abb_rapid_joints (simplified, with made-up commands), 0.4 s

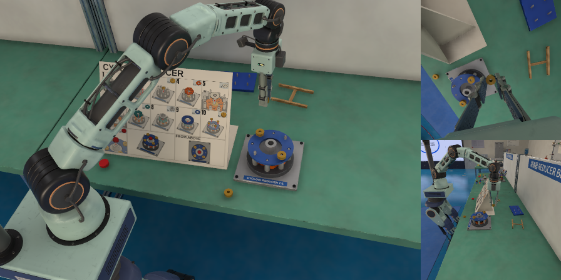R joints 38 52 10 60 -9 70 -110, 560 -351 165, -2 0 -100, 99 -14 -2, 24. Torso joints 374. Base. Camera -387 -499 1024, 64 23 -74, 25 -96 -8
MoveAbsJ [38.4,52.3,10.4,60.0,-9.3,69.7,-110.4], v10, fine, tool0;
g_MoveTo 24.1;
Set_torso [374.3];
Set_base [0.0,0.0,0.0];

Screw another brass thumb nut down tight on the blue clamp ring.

MoveAbsJ [50.6,51.1,15.0,68.2,-13.3,62.3,-143.8], v300, fine, tool0;
g_MoveTo 15.7;
Set_base [0.1,0.1,0.0];
